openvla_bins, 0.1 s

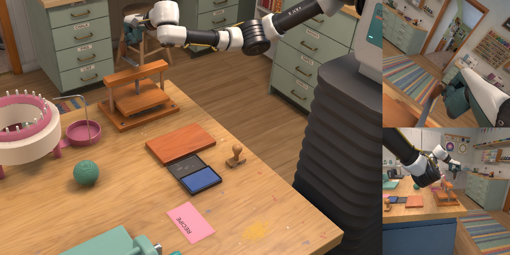R -213 -287 1509, -31 63 71, -63 -70 34, 0, tips 21 44 81, 18 46 124, 6 43 74, -10 40 67, -22 39 60. Camera 946, 2 -79 -62

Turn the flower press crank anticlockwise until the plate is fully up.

121 139 115 128 129 128 0 128 128 128 128 128 128 128 128 128 128 128 128 128 128 128
